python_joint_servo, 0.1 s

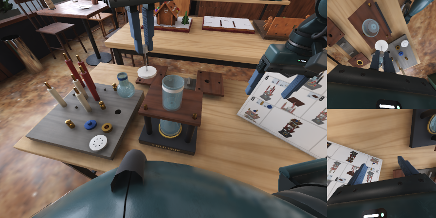R joints 100 84 -78 123 -76 107 -119, 327 -358 921, -1 1 -100, 34 94 1, 88. L joints 123 8 -88 81 121 -101 97, 395 -28 1049, 1 1 -100, -34 94 1, 13. Torso joints 248. Base. Head -11 49. Camera 106 -15 1173, 64 -12 -76, -19 -98 0
right.servo_j([1.742, 1.461, -1.368, 2.150, -1.332, 1.867, -2.070])
right.gripper.move(0.088)
left.servo_j([2.141, 0.138, -1.535, 1.418, 2.111, -1.764, 1.685])
left.gripper.move(0.013)
torso.move(0.248)
base.move(0.000, 0.000, 0.000)
head.move(-0.190, 0.858)

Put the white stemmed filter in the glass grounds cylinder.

right.servo_j([1.742, 1.460, -1.368, 2.149, -1.331, 1.867, -2.069])
left.servo_j([2.161, 0.005, -1.522, 1.286, 2.122, -1.771, 1.694])
left.gripper.move(0.019)
